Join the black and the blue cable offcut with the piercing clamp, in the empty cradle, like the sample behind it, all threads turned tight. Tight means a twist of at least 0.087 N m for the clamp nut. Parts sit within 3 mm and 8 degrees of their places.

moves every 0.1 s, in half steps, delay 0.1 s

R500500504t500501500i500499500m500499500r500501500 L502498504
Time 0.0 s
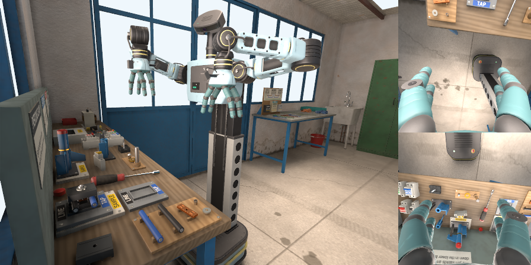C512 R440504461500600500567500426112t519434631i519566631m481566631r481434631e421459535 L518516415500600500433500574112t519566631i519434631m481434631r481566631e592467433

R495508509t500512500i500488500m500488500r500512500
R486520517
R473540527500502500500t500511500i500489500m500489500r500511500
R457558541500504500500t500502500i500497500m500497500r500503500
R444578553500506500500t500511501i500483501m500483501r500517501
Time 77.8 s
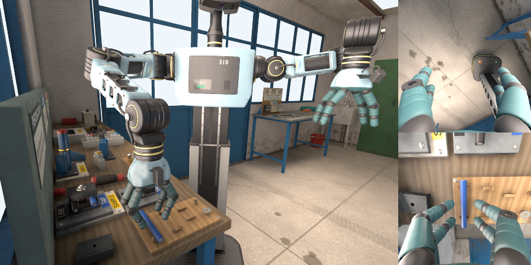C512 R474567347500600500581500558033t518476631i519524631m481524631r481476631e429484402 L600516383500600500400500506112t519566631i519434631m481434631r481566631e640467448

R495526502t500505500i500494500m500494500r500505500
R497520503t500505500i500494500m500494500r500505500
Rt500505500i500494500m500494500r500505500
Rt500505500i500494500m500494500r500505500
Rt500505500i500494500m500494500r500505500
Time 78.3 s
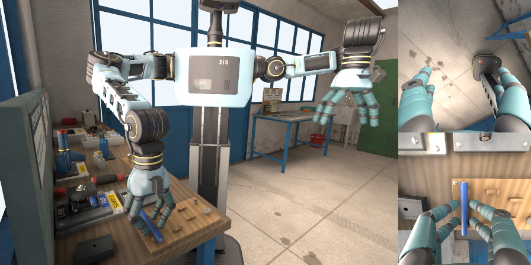C512 R474572347500600500581500559015t518484631i519515631m481515631r481483631e429487402 L600516383500600500400500506112t519566631i519434631m481434631r481566631e640467448

Rt500505500i500494500m500494500r500505500
Rt500501500i500496499m500497499r500503499
Rt500504498i500492496m500492496r500508497
Rt500508496i500487493m500488494r500512494
Rt500509496i500486493m500487494r500513494
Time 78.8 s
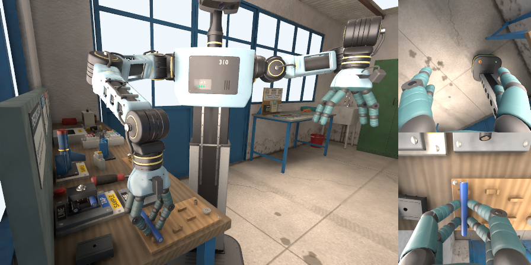C512 R474572347500600500581500559009t518486632i519512632m481512632r481486632e429487402 L600516383500600500400500506112t519566631i519434631m481434631r481566631e640467448

Ri500487494
R499490503
R499474503
R498446501
R499416503e486456502
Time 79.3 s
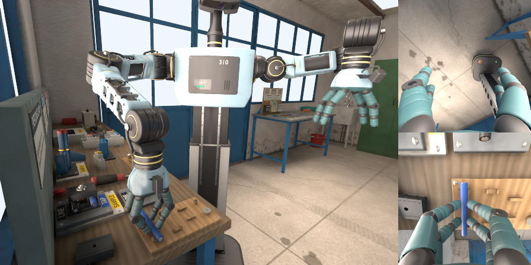C512 R474571347500600500581500559007t518487631i519511631m481511631r481487631e429486402 L600516383500600500400500506112t519566631i519434631m481434631r481566631e640467448

R494394516e471440508
R489380540
R480396574
R468430612
R461466641
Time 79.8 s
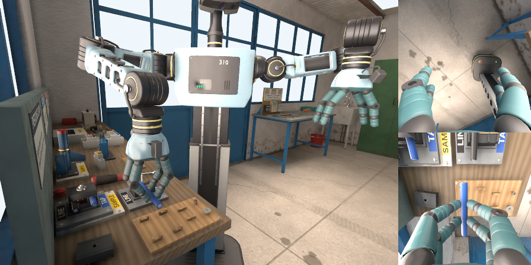C512 R473552351500600499581500559007t518487631i519511631m481511631r481487631e422476405 L600516383500600500400500506112t519566631i519434631m481434631r481566631e640467448

R458488658e407486578
R460506657e415490581
R464528647
R473552617
R484574577
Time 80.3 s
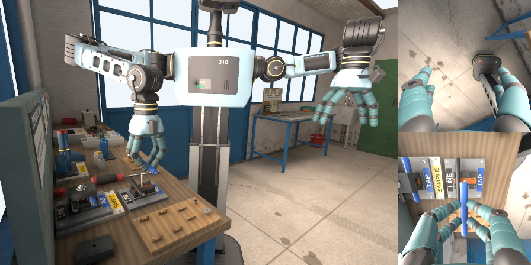C512 R465549378500600498581501559007t518487631i519511631m481511631r481487631e404472420 L599516383500600500400500506112t519566631i519434631m481434631r481566631e640467448

R492580541
R497572519
R499556507
R498540505
R498526505
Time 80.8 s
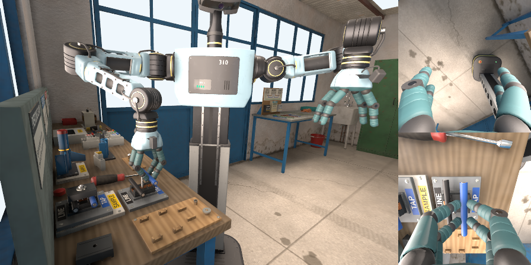C512 R463563388500600500581500559007t518487631i519511631m481511631r481487631e401478423 L600516383500600500400500506112t519566631i519434631m481434631r481566631e640467448

R497516503
R499510503
hold
R501504502
hold
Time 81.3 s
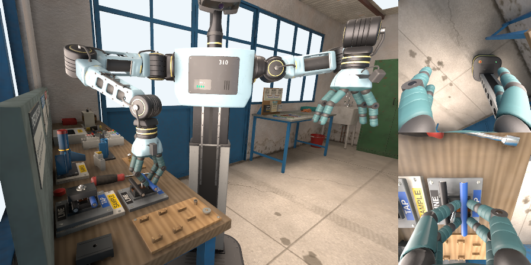C512 R463566388500600500581500559007t518487631i519511631m481511631r481487631e402480422 L600516383500600500400500506112t519566631i519434631m481434631r481566631e640467448

hold
hold
Rt500506497i500491496m500491496r500509496
R498500501t500502499i500497499m500497499r500503499
Rt500499500i500501500m500501500r500499500
Rt500497500i500503500m500503500r500497500
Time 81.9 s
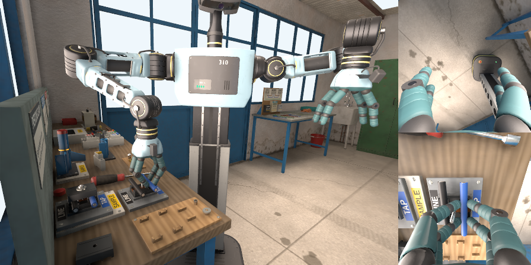C512 R463567388500600500581500559009t518487631i519512631m481512631r481486631e402480422 L600516383500600500400500506112t519566631i519434631m481434631r481566631e640467448

R499500503t500495500i500505500m500505500r500495500
Rt500492500i500509500m500509500r500493500
Rt500495501i500507500m500507500r500495500
hold
hold
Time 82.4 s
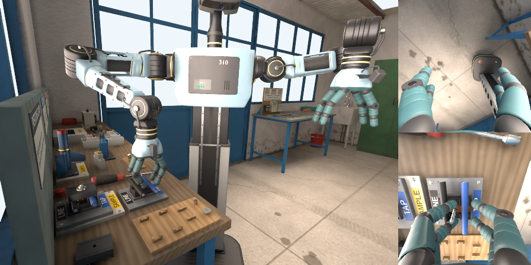C512 R463567388500600500581500559025t518479631i519520631m481520631r481480631e402480422 L600516383500600500400500506112t519566631i519434631m481434631r481566631e640467448

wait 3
R499492503
R499484503
R499472503
R499466503
R499472503
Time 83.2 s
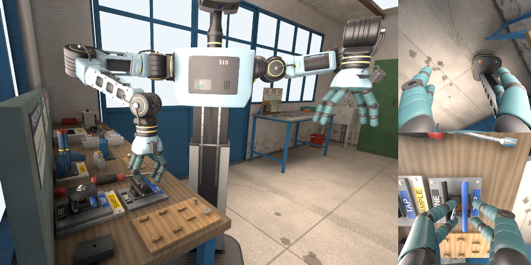C512 R463564388500600500581500559026t518479632i519521631m481521631r481479631e401479422 L600516383500600500400500506112t519566631i519434631m481434631r481566631e640467448

hold
hold
hold
hold
R498482495500502500500t500495500i500505500m500505500r500495500
R495466485t500483500i500517500m500517500r500483500
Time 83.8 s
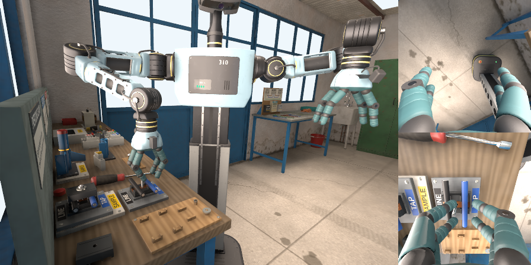C512 R463562388500600500581500559026t518479632i519521631m481521631r481479631e401478423 L600516383500600500400500506112t519566631i519434631m481434631r481566631e640467448

R489454459t500474500i500526500m500526500r500473500e503476497
R483452431500504500500r500478500e511476486
R476460399500506500500m500514499e523482473
R471470375500508500500e538488457
R467482360500510500500
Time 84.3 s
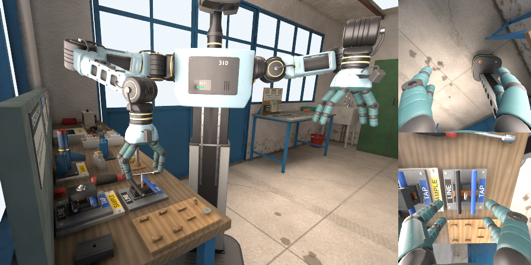C512 R461554379500600500582500557076t518453632i519545632m481545631r481454631e402475422 L600516383500600500400500506112t519566631i519434631m481434631r481566631e640467448

R466492353498510501500
R465500350497512499500
R466510353497512499500
R468526363498510501500
R472544381496508502500
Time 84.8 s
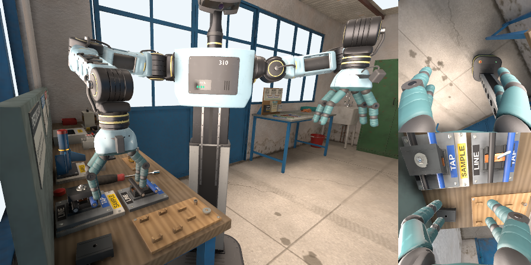C512 R455553350501600501586499551079t518452632i519547631m481548631r481453631e413476411 L600516383500600500400500506112t519566631i519434631m481434631r481566631e640467448

R479560411496506502500e588550453
R484568439496506502500e576550469
R489564465e557542481
R494554485e540536487
R496538495e525520493
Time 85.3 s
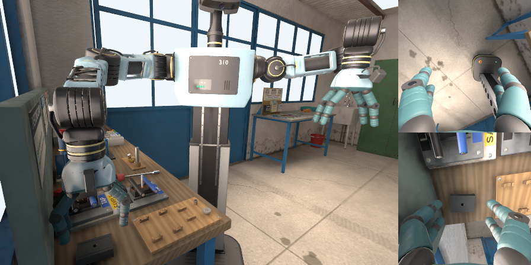C512 R451563332501600501588499547079t518452632i519547631m481548631r481453631e429485402 L600516383500600500400500506112t519566631i519434631m481434631r481566631e640467448

R497524499e516514497
R498514501
Rr500499500
hold
hold
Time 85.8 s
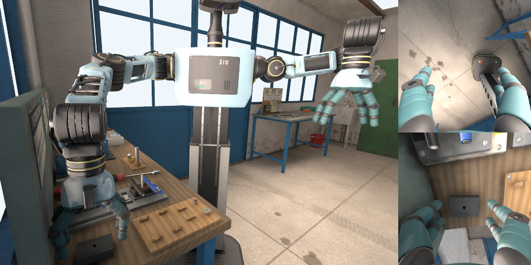C512 R451568331500600500588500547079t518452632i519547631m481548631r481453631e432488401 L600516383500600500400500506112t519566631i519434631m481434631r481566631e640467448

hold
hold
Rr500499499
hold
R495500504
hold
R495498504
Rr500498500
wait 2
R497510503t500503500i500496500m500494500r500505500
R497522503499502498500r500505500
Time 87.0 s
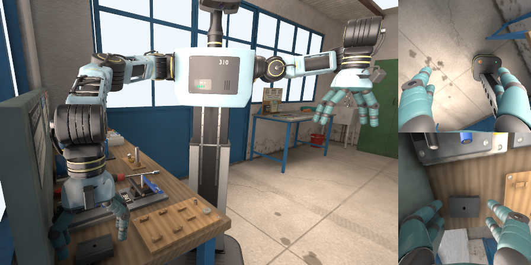C512 R451569331500600500588500547079t518452632i519547631m481548631r481452631e432488401 L600516383500600500400500506112t519566631i519434631m481434631r481566631e640467448

R497528503t500503500i500496500m500494500r500505500
R497526503t500504500i500496500m500495500r500505500
R497520503i500496500m500495500r500505500
R499514503t500504500i500496500m500495500r500505500
R499506503t500504500i500496500m500495500r500505500
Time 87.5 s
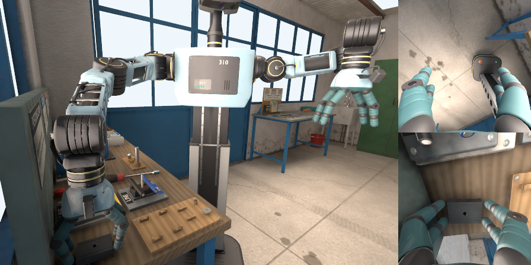C512 R450574331500600500589500546068t518458632i519542631m481540631r481460631e433491402 L600516383500600500400500506112t519566631i519434631m481434631r481566631e640467448

Rt500504500i500495500m500495500r500505500
Rt500504500m500499500r500500499
Rt500504500i500495500r500499500
Rt500500499i500499500m500499500r500501500
Rt500504499i500493499m500492499r500509499
Rt500509499i500486498m500485498r500516498
Rt500512498i500482497m500481497r500519497
Rt500511499
Rr500517498
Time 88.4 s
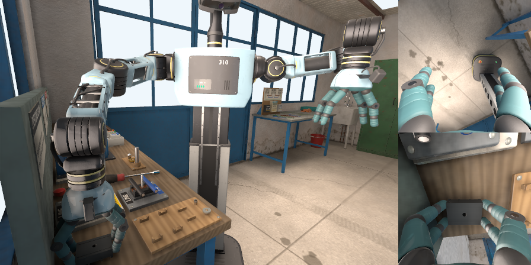C512 R450574331501600500589500546057t518464631i519537631m481536631r481463631e434492402 L600516383500600500400500506112t519566631i519434631m481434631r481566631e640467448

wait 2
R500478504
R500456509500498500500
R502426523500496500500
R506406543500494500500
R511404580500492500500e406426544
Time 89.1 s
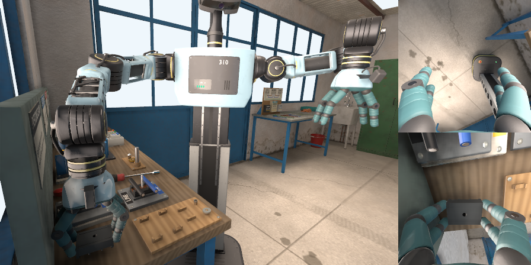C512 R451567333500600500588500547057t518463631i519536631m481536631r481463631e430488402 L600516383500600500400500506112t519566631i519434631m481434631r481566631e640467448

R516414617500490500500e396430557
R523442647502488499500e399442568 Le499496498
R526466663502488499500e409460572
R527486665502488499500
R527494661504488498500
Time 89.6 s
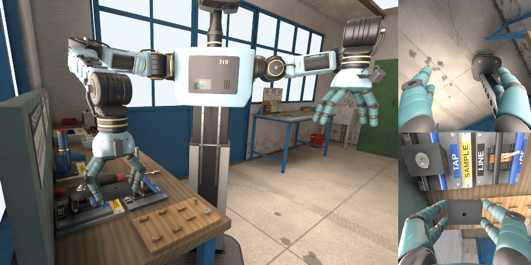C512 R454554356500600498585501553057t518463631i519536631m481536631r481463631e411476413 L599516383500600500400500506112t519566631i519434631m481434631r481566631e640467448

R524500645504490498500
R520502625
R516504600
R511506576502498499500
R508508549502498499500
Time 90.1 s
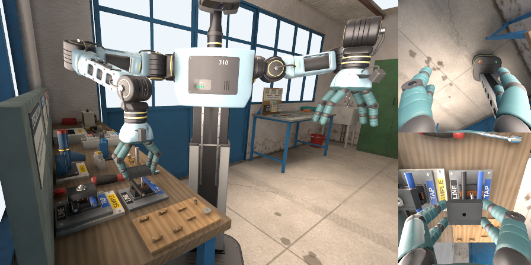C512 R458554381500600499582501558057t518463631i519536631m481536631r481463631e400475424 L600516383500600500400500506112t519566631i519434631m481434631r481566631e640467448

R505508526
R500508511
hold
hold
R499500503
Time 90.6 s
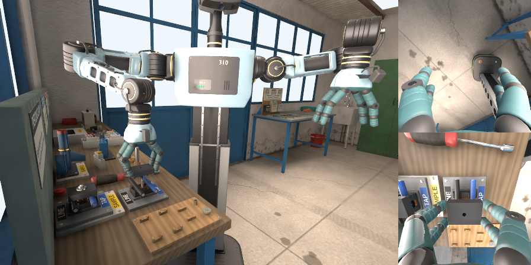C512 R459556385500600499581500558057t518463631i519536631m481536631r481463631e399476426 L600516383500600500400500506112t519566631i519434631m481434631r481566631e640467447

hold
hold
hold
hold
R501500502
Re506490493
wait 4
